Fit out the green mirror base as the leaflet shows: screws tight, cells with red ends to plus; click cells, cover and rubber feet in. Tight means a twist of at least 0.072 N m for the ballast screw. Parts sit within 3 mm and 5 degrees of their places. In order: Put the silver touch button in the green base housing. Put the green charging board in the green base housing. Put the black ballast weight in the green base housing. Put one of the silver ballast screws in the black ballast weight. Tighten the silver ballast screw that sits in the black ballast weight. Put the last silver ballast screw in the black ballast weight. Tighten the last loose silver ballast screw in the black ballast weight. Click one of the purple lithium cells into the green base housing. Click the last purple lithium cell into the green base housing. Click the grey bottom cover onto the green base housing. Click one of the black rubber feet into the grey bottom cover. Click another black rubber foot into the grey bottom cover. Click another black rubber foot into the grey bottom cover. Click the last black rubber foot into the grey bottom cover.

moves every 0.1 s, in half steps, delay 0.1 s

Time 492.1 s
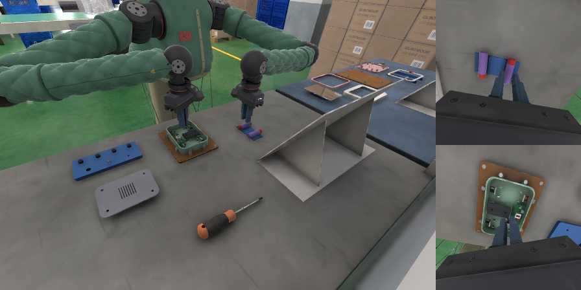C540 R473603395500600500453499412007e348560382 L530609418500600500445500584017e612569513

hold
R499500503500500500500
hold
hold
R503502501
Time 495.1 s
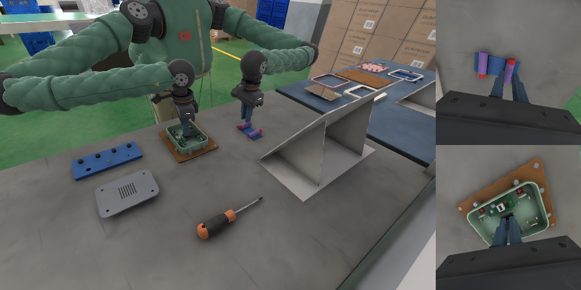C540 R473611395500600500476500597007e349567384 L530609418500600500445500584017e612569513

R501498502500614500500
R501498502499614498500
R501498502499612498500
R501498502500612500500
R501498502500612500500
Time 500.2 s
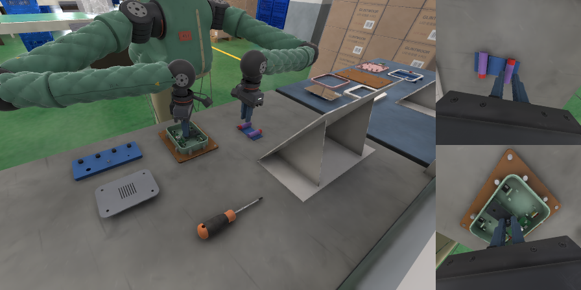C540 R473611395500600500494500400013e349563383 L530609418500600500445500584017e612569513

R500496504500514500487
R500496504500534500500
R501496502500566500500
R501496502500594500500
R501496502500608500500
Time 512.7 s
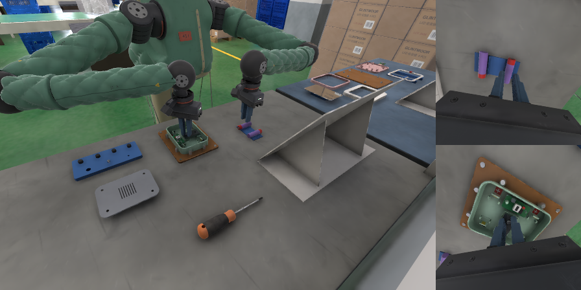C540 R473611395500600500401500516013e349565383 L530609418500600500445500584017e612569513

R501496504500390500500
R501496504500388500500e503494497
R499498503500388500500
R499496503500390500500
R499498503500388500500
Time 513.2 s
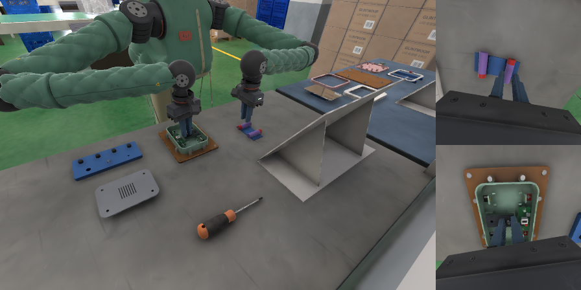C540 R473611395500600500436500423013e349563383 L530609418500600500445500584017e612569513

R501496502500410500500
R501496502500452500500
hold
hold
R499496503500514500487
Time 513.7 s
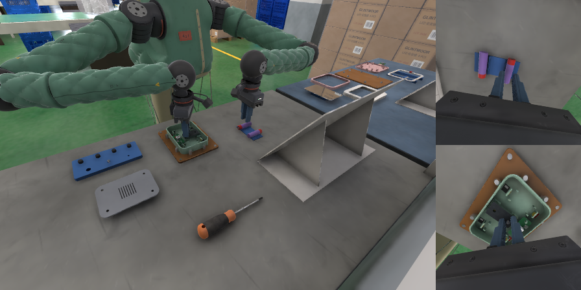C540 R473611395500600500494500400013e349563383 L530609418500600500445500584017e612569513

R499496503500532500500
R501496502500564500500
R501496502500596500500
R501496502498610501500
R501496502498610501500e507506497
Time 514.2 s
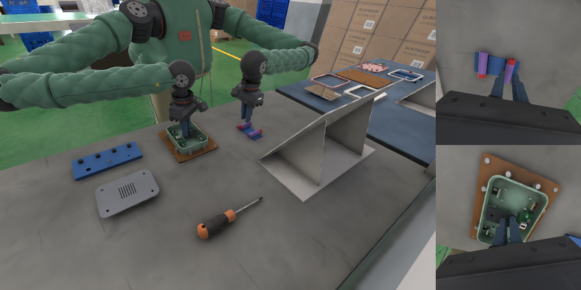C540 R473611396500600500450500413008e348564383 L530609418500600500445500584017e612569513

R501496502499610498500
R501496502499610498500
R501496502500612500500
R501496502500612500500
R501496502500610500500
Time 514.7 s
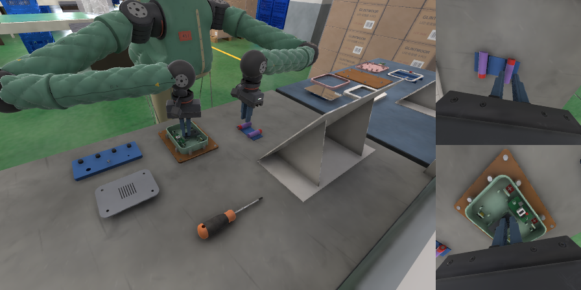C540 R473611395500600500400500499008e348565383 L530609418500600500445500584017e612569513

R501496502500612500500
R501496502500610500500e504506499
R501496502500612500500
R501496502500612500500
R501496502500610500500
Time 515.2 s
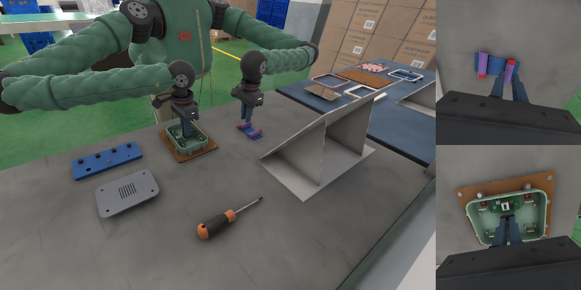C540 R473611396500600500449500586008e349566383 L530609418500600500445500584017e612569513

R501496502500610500500
R501498502500614500500
R501498502497610499500
R501496502499612498500
R501496502500612500500e508508499
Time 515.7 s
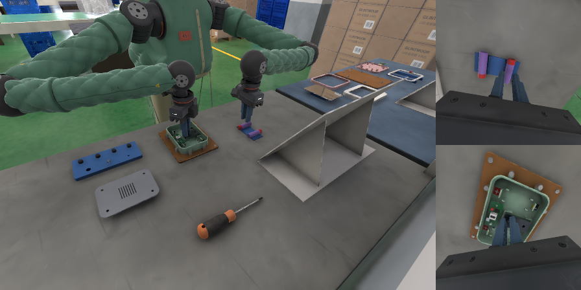C540 R473611396500600500547500588008e349568384 L530609418500600500445500584017e612569513

R501496502500612500500
R503496501499614498500
R501498502499612498500
R500496500500612500500
R501496502500614500500
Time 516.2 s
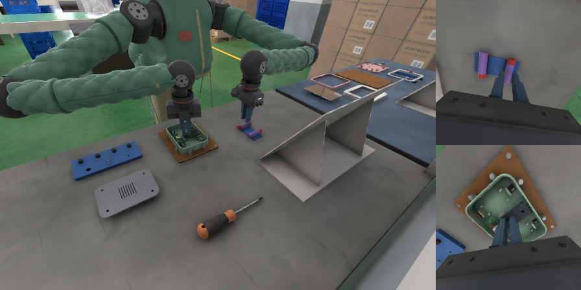C540 R473611396500600500600500504008e349570384 L530609418500600500445500584017e612569513

R501498502498612501500
R501498502497608499500e506508500
R501498502499610498500
R501496502499580498500
R501496502500534500500
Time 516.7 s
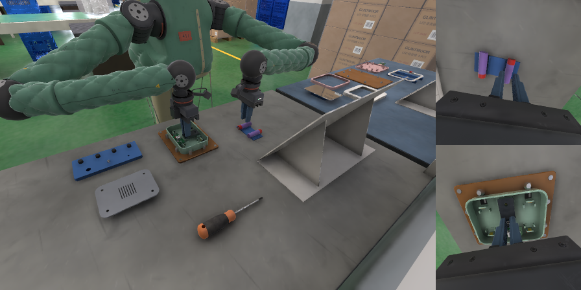C540 R473612396500600500554500416008e349572385 L530609418500600500445500584017e612569513

hold
hold
R501498502500486500514
R501496502500466500505
R501496502498434501500
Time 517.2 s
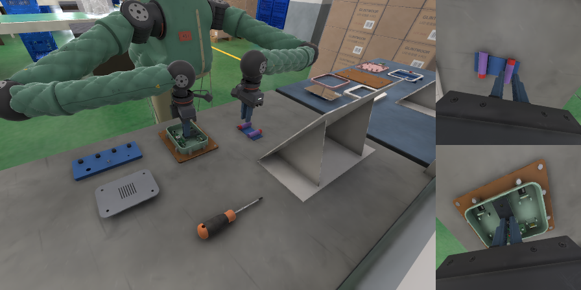C540 R473612396500600500544500410014e349573385 L530609418500600500445500584017e612569513

R499498503498406501500
R499498503500390500500
R499496503500390500500
R501496502500388500500
R501496502500386500500e505492496
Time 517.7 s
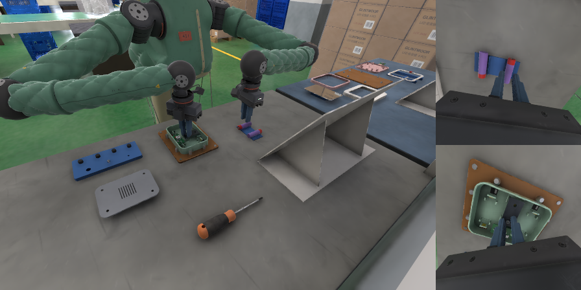C540 R473612395500600500596500471013e349571385 L530609418500600500445500584017e612569513

R501496502500388500500
R499496503500388500500
R500498504500390500500
R499498503498392501500
R501496502498390501500
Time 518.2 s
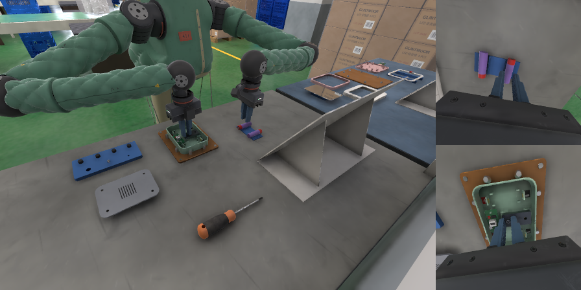C540 R473611395500600500579500561013e349569384 L530609418500600500445500584017e612569513

R501496502500388500500
R501496502500388500500
R499496503498388501500e505492496
R499496503498388501500
R501496502500390500500
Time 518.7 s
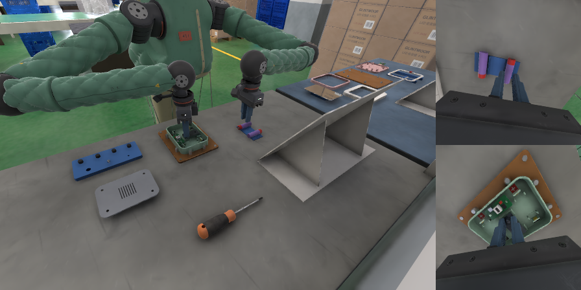C540 R473612395500600500477500597013e349567384 L530609418500600500445500584017e612569513

R501498504500388500500
R500498504500386500500
R499496503500388500500
R501496502498388501500
R501496502498390501500
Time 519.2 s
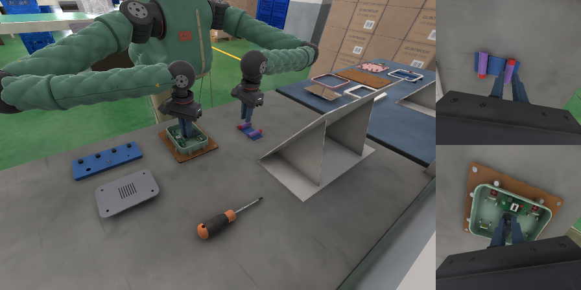C540 R473612395500600500405500530013e348565383 L530609418500600500445500584017e612569513

R501496502500388500500
R499496503500388500500e503492497
R500498504500388500500
R500496504500390500500
R501496502500390500500
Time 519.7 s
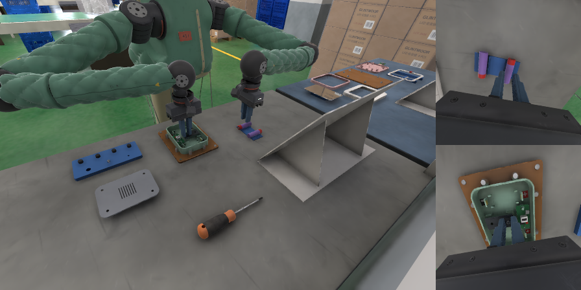C540 R473612395500600500426500433013e348563383 L530609418500600500445500584017e612569513

R501496502500392500500
R501498502500422500500
R499498503500464500500
hold
hold
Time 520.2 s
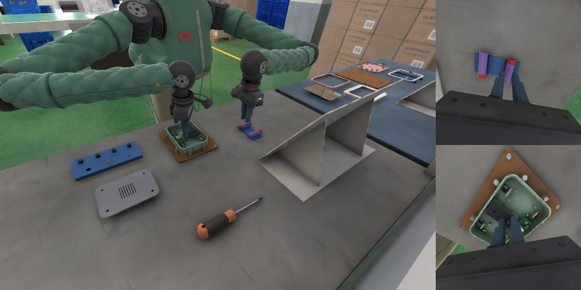C540 R473612395500600500493500400013e348563383 L530609418500600500445500584017e612569513

R501496502500516500488
R501494502500534500500
R501494502500564500500
R501496502498594501500
R501496502498610501500e506506498
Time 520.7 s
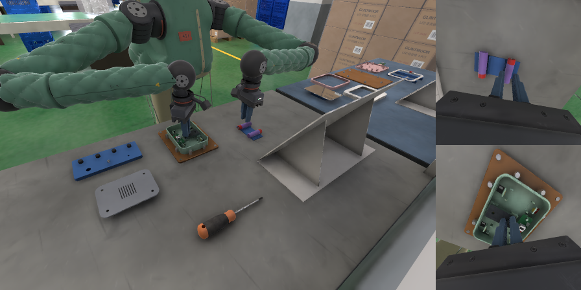C540 R473611395500600500468500405008e349563383 L530609418500600500445500584017e612569513

R501496502499612498500
R501496502499612498500
R501496502500612500500
R501496502500612500500
R501496502500612500500
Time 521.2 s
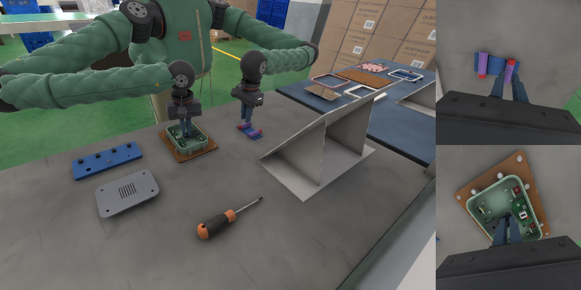C540 R473611395500600500402500478007e348564383 L530609418500600500445500584017e612569513

R501496502500610500500
R501496502500612500500e506504498
R501496502500612500500
R501496502500610500500
R501498502500612500500
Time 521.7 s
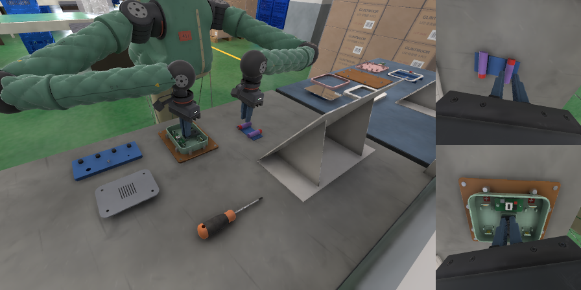C540 R473611395500600500432500573007e348565383 L530609418500600500445500584017e612569514

R501498502498612501500
R503496501498612501500
R503498501499610498500
R501498502499612498500
R500498500499612498500
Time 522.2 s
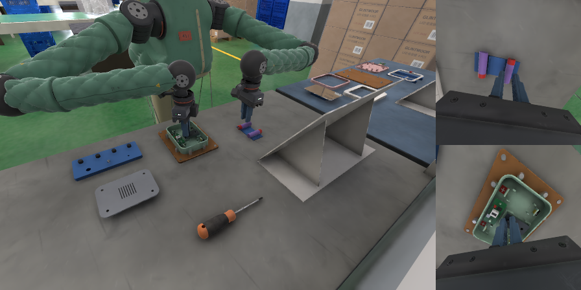C540 R473611396500600500529500596007e349568384 L530609418500600500445500584017e612569513

R500498500500612500500e506506500
R502498499500610500500
R502498499498612501500
R500498500497610499500
R500498500497610499500
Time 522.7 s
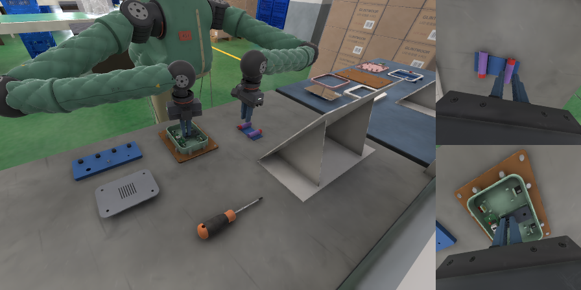C540 R473611396499600500597500523007e349570384 L530609418500600500445500584017e612569513

R500498500499610498500
R500498500500612500500
R500498500498612501500
R500498500498610501500e506510500
R500498500499578498500
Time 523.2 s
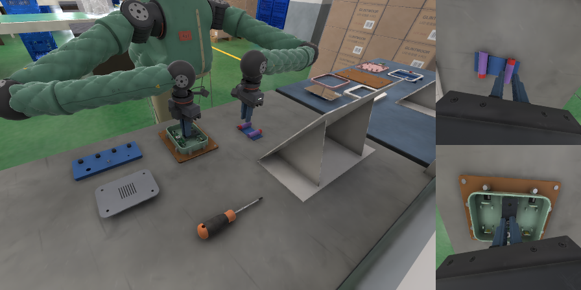C540 R473612396500600500570500428007e349572385 L530609418500600500445500584017e612569513

R500498500499534498500
R500498500498506501500
hold
R500498500498498501514
R500498500500490500505
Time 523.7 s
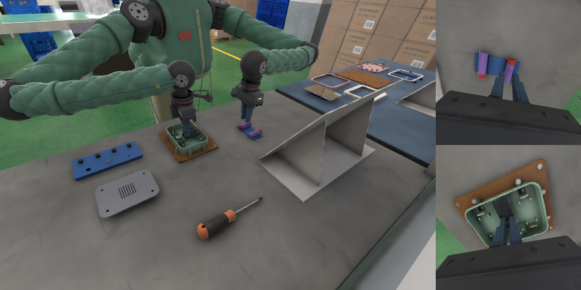C540 R473612396500600500540500409007e349573385 L530609418500600500445500584017e612569513

R500498500500476500500
R500498500498446501500
R499498503498412501500
R500496504500394500500
R500496504500390500500
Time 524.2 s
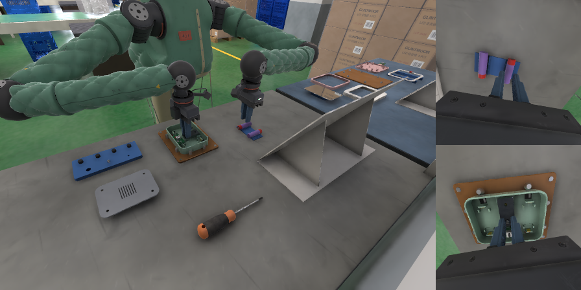C540 R473612395500600500572500431012e349572385 L530609418500600500445500584017e612569513

R501496502500390500500
R501496502500390500500
R501496502500392500500
R500498504500390500500e502490495
R500498504500392500500
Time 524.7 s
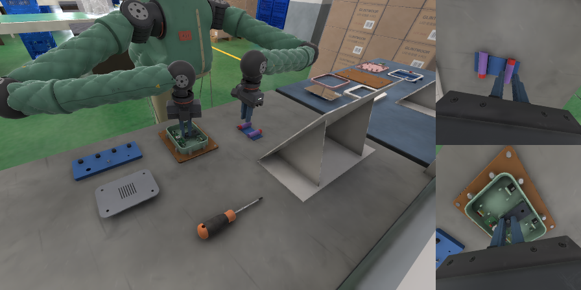C540 R473612395500600500597500525012e349570384 L530609418500600500445500584017e612569513

R501496502500390500500
R501496502500390500500
R499496503498390501500
R499496503498392501500
R499496503500390500500
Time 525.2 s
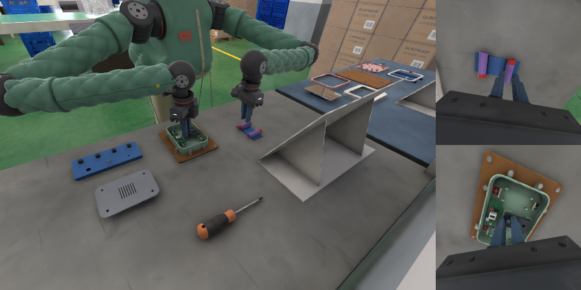C540 R473612395500600500529500596012e349568384 L530609418500600500445500584017e612569513

R501496502500390500500
R501496502500392500500
R501498502500392500500
R499498503500390500500e503492497
R499496503498390501500
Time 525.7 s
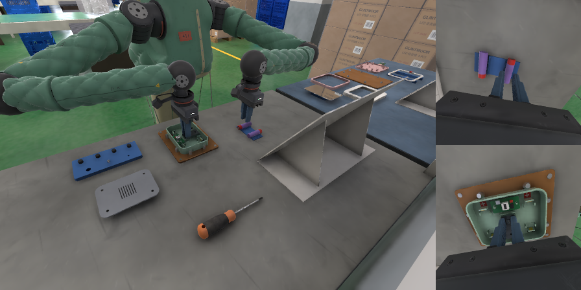C540 R473612395500600500434500575012e349567383 L530609418500600500445500584017e612569513

R501496502498390501500
R501498504500390500500
R501496504500392500500
R499496503500424500500
R499496503500466500500
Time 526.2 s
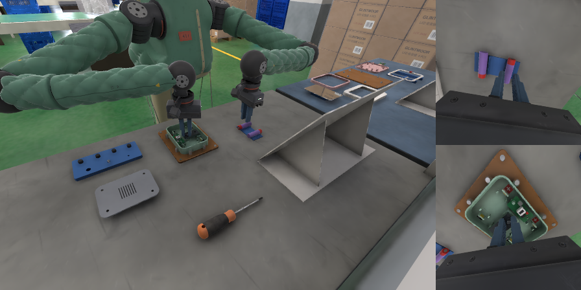C540 R473612395500600500401500484012e349565383 L530609418500600500445500584017e612569513

hold
hold
R501496502500514500488
R501496502500532500500
R501496502500564500500
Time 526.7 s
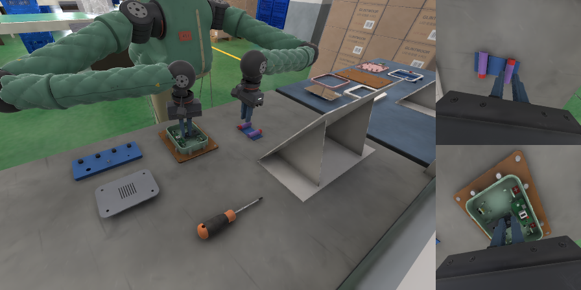C540 R473612395500600500404500473012e349564383 L530609418500600500445500584017e612569513

R499498503500592500500
R499498503500606500500
R501498504500610500500e506506498
R501498504500608500500
R501498502500608500500
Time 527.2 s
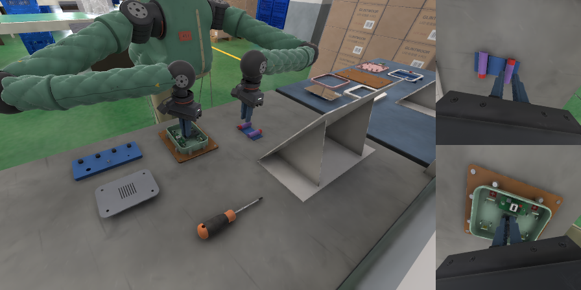C540 R473611395500600500415500552007e349565383 L530609418500600500445500584017e612569513

R501498502500610500500
R501498502500610500500
R501498502500610500500
R503496501499610498500
R502496499497610499500
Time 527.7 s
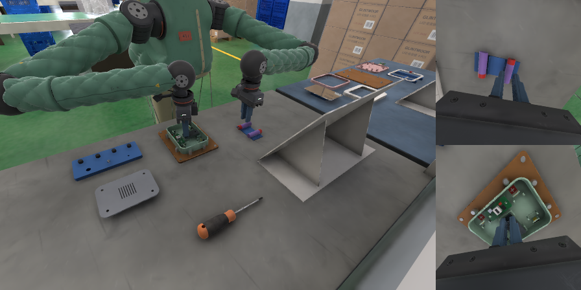C540 R473612396500600500499500600007e349567384 L530609418500600500445500584017e612569513

R502496499498610501500e506506498
R502496499500610500500
R502496499499610498500
R502498499497608499500
R501496497497608499500
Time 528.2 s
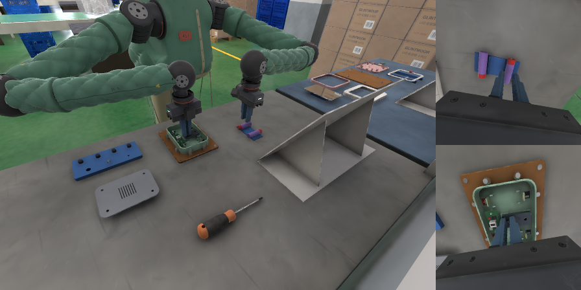C540 R473612396500600501585500552007e349569384 L530609418500600500445500584017e612569513

R501496497497608499500
R501496497498610501500
R502496499498612501500
R500498500497608499500
R500496500497608499500e503508501
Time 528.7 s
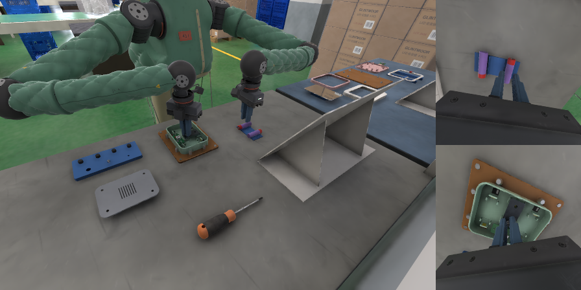C540 R473612396500600501590501456007e349572384 L530609418500600500445500584017e612569513

R500496500500604500500
R500496500500566500500
R500496500497524499500
hold
hold
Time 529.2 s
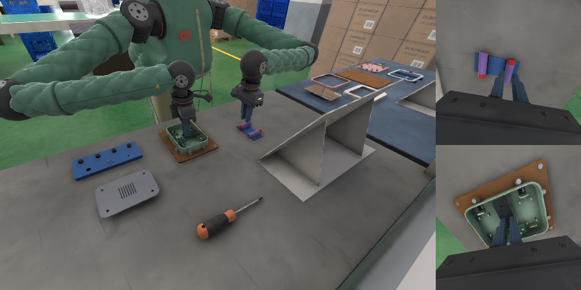C540 R473612396500600500540500409007e349572385 L530609418500600500445500584017e612569513

R501496502500496500514
R501496502500484500505
R501496502500446500500
R501496502498410501500
R501498502498392501500
